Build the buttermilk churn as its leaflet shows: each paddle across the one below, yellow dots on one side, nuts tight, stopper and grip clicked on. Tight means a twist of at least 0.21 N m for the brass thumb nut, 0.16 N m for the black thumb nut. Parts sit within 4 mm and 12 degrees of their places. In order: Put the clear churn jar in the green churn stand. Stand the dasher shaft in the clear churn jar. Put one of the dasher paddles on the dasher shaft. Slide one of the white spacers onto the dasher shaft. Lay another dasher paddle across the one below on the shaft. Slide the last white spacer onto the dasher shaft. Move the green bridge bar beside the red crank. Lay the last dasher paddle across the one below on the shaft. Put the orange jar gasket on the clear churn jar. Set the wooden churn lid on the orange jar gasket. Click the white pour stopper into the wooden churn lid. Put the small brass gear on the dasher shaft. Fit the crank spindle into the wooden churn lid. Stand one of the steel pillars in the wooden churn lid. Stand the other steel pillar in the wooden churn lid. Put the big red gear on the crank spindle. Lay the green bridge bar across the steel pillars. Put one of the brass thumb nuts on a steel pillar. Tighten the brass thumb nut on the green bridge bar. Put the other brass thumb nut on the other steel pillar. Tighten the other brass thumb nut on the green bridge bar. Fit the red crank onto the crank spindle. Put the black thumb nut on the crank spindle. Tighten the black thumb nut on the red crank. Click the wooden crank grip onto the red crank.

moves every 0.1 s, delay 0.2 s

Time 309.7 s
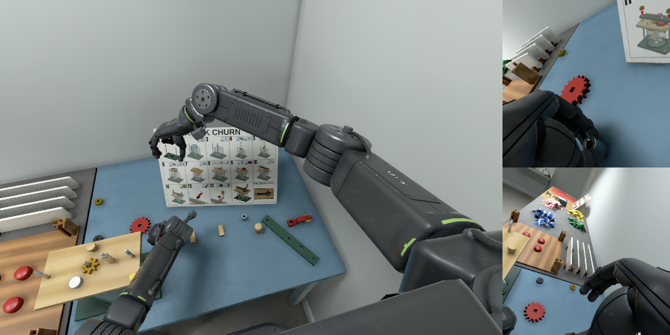C552 R447620355481596480402484513046t513510604i520568605m505569605r491534555l482533550e538580320 L429698329500600500592500460011t513473605i520450606m506449606r492466553l482467548e439624250

L501475499r500500498
L501480499t501490497r500500498l500500498
L500489498t501489496i499505498m500506497r500500498
Lt501488496r500500498l500499498
Li499506498m500507497r499500498
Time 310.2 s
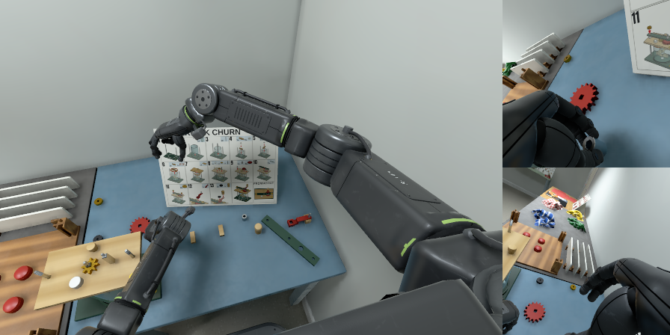C551 R447620355481596480402484513046t513510604i520568605m505569605r491534555l482533550e538580320 L429690329500600500592500460010t513473605i520450605m505450606r492466551l482467546e437624247

Lr499499498l500499498
hold
L507491506505504499500
L520476516513511498500r500499499l500499499
L530463525520518497500
L535456529524522497500e486501487
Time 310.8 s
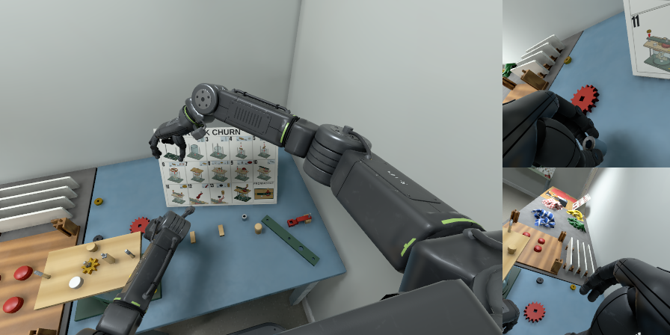C552 R447620355481596480402484513046t513510604i520568605m505569605r491534555l482533550e538580320 L431688331501600505590501456010t513472604i520450605m505450605r491465548l482465543e437625245

L527453525525521497500e478499488
L514452518524517496500e472497485
L494453505519508494500
L474455492513497493500
L457457481508488492500
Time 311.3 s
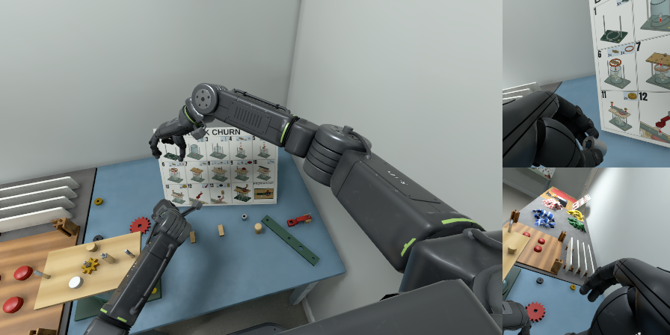C552 R447620355481596480402484513046t513510604i520568605m505569605r491534555l482533550e538580320 L440669341511593535577515437010t513472604i520450605m505450605r491465547l482465543e428625239

L448461474505484492500
L444464470504483492500e474493473
L444466468503483493500e474491474
L444467466501485494500e472489474
L446468463498487496500e472486475
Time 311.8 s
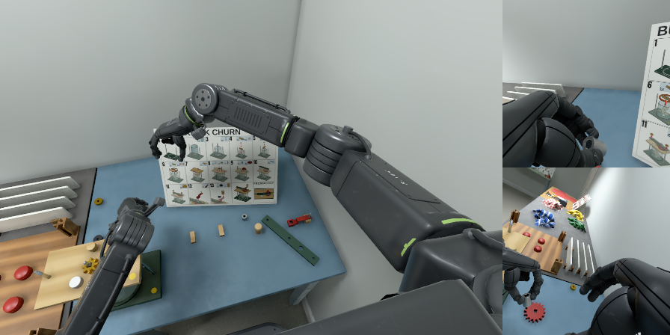C551 R447620355481596480402484513046t513510604i520568605m505569605r491534555l482533550e538580320 L420652332513588546589510455010t513472604i520450605m505450605r491465547l482465543e418623227

L448470460493493499500e466481475
L451471456486499503500t500489497r500499499e455470477
L455473455482504506500e446459479
L459474454480506507500e430435482
L461477454480507507500e428418483
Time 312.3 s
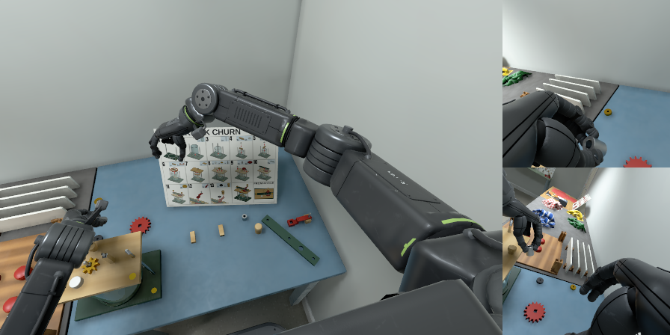C551 R447620355481596480402484513046t513510604i520568605m505569605r491534555l482533550e539580320 L399640316510592537592505462010t513473604i520451605m505450605r492464547l482465543e402613216

L460476452479507507500e430400485
L460478451479507507500e443390489
L463482453480506507500e459392497
L470492461483505506500
L481507474488503504500
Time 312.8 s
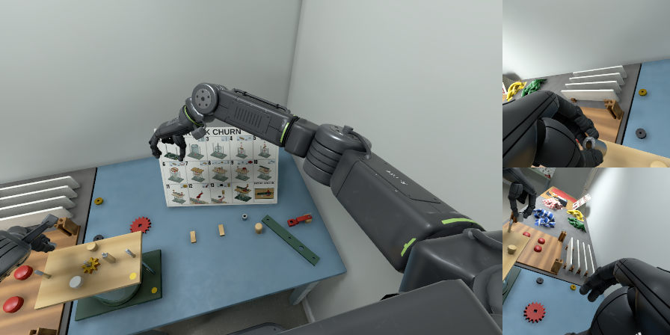C551 R447619355482596480402484513046t513510604i520568605m505569605r491534555l482533550e539580320 L384632298504599512588503452010t513473605i520451605m505450605r492464547l482465543e380583210

L491517487
L497515495
L499508498
hold
hold
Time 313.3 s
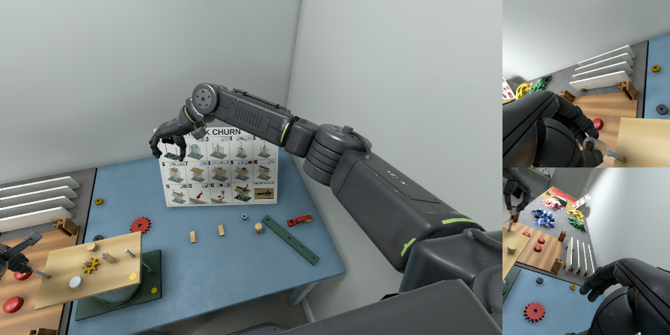C551 R447620355482596480402484513046t513510604i520568605m505569605r491534555l482533550e539580320 L377635290500600499586500449010t512473605i520451605m505450605r492464547l482465543e374565209

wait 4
L501498499
hold
hold
hold
L501503499
L500508499499500500500
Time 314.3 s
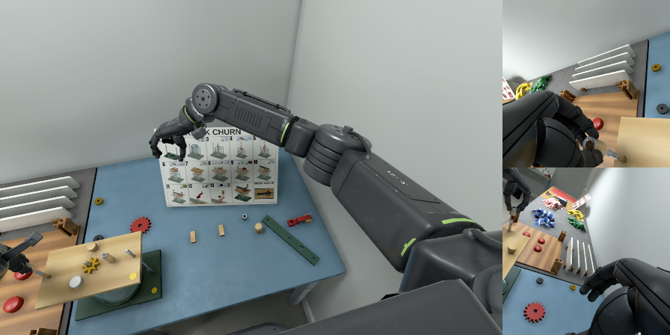C551 R447620355482596480402484513046t513510604i520568605m505569605r491534555l482533550e539580320 L377636289499600499586500449010t512473605i520451605m505450605r492464547l482465543e374566209

L499511499
L499510499
L500507499
L501505499
L501505499
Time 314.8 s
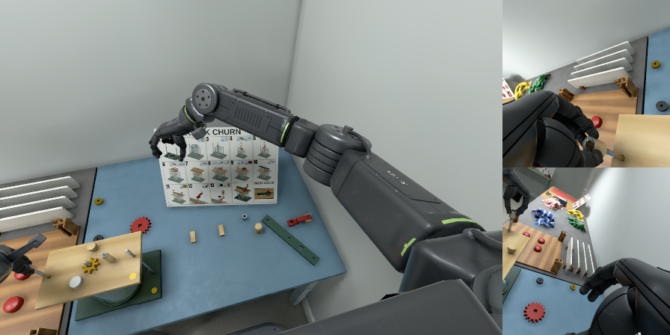C551 R447620355482596480402484513046t513510604i520568605m505569605r491534555l482533550e539580320 L376639289500600498586499449010t512473605i520451605m505450605r492464547l482465543e376570209

L501506499
hold
hold
hold
L502499499
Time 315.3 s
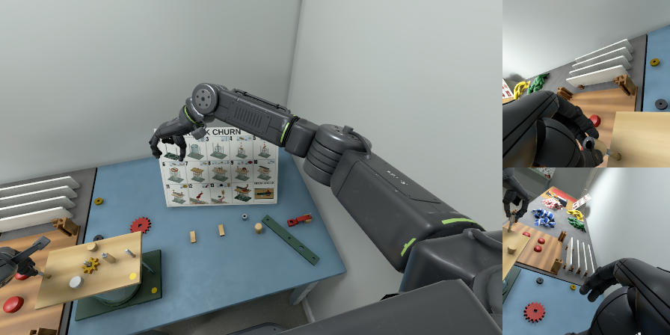C551 R447620355482596480402484513046t513510604i520568605m505569605r491534555l482533550e539580320 L376642289500600498586499449010t512473605i520451605m505450605r492464547l482465543e376573209

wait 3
L501504499
L501509499499500499500
L501513499
L501513499
L501509499
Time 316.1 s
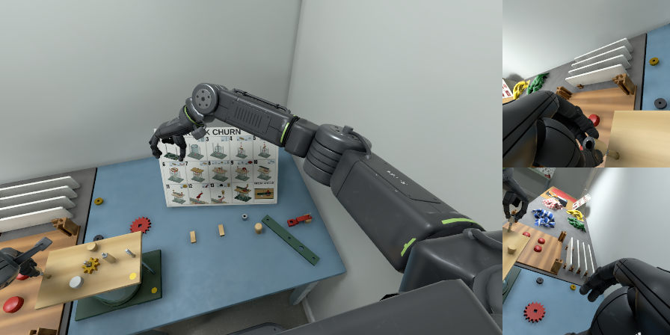C551 R447620355482596480402484513046t513510604i520568605m505569605r491534555l482533550e539580320 L376643289500600498586499449010t512473605i520451605m505450605r492464547l482465543e377574209

hold
L501500499500500500500
hold
hold
hold
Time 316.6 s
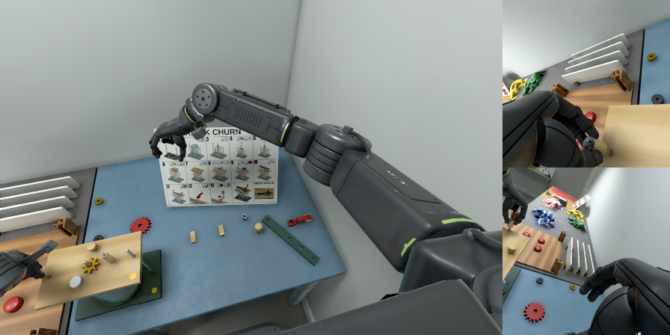C551 R447620355482596480402484513046t513510604i520568605m505569605r491534555l482533550e539580320 L376647289501600497586498449010t512473605i520451605m505450605r492464547l482465543e378577209

L501506499500500499500
L501514499
L501517499499500499500
L502514499t500491497i499503499m500506497
L501508499500501500500t500497499i500501500m500502499
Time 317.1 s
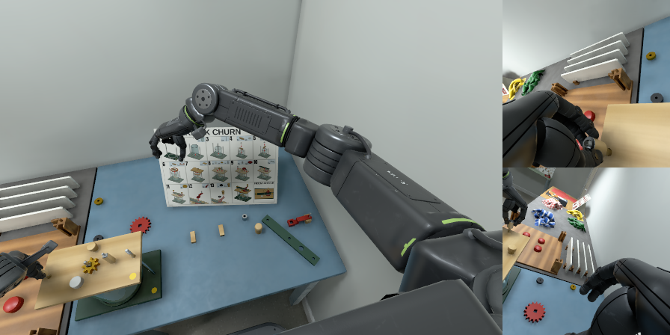C551 R447620355482596480402484513046t513510604i520568605m505569605r491534555l482533550e539580320 L376650289502600497586497449010t512473605i520451605m505450605r492464547l482465543e379580209

Lt500501500i500499500m500499500
Lt500501500i500499500
Lt500502500i500498500m500498500
Lt500502500i500497500m500497500
Lt500505500i500494500m500493500r500501501l500501501
